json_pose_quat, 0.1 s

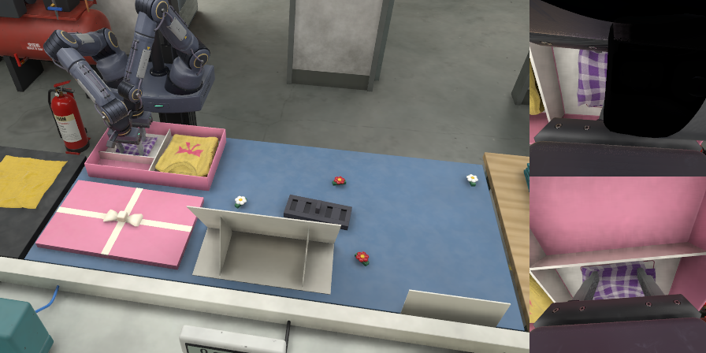R 470 48 20, -20 1 -98, 0 -100 0, 70. L 383 54 19, -2 0 -100, 0 -100 0, 13. Base. Camera 1769 788 1213, -72 -12 -69, -17 99 0
{"right": {"position": [0.470, 0.048, 0.020], "rotation": [0.003, -0.995, 0.001, 0.100], "gripper": 0.070}, "left": {"position": [0.383, 0.054, 0.019], "rotation": [0.002, 1.000, -0.001, -0.010], "gripper": 0.013}, "base": [0.000, 0.000, 0.000]}

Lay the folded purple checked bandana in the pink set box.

{"right": {"position": [0.470, 0.048, 0.023], "rotation": [0.001, -0.995, 0.002, 0.101]}, "left": {"position": [0.383, 0.054, 0.023], "rotation": [0.003, 1.000, -0.001, -0.008]}}
